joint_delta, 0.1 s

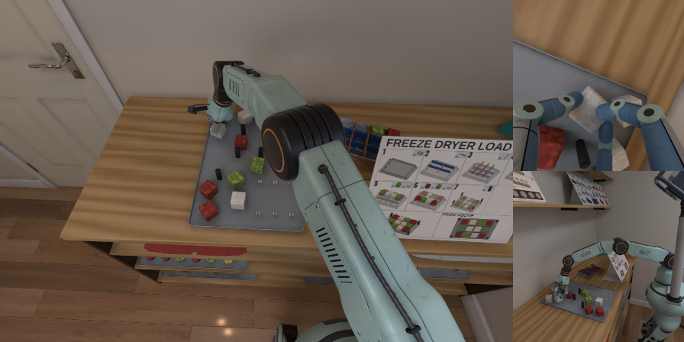R joints -33 65 44 10 49 26, 624 460 77, 19 32 -93, 98 -1 20, 23, tips 0 -29 146, 5 3 137, -15 20 144. Torso joints 318. Base. Camera 39 222 698, 55 9 -83, 16 -99 0

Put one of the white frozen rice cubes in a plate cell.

R504463504487536523499t501509498i513508507m495485500
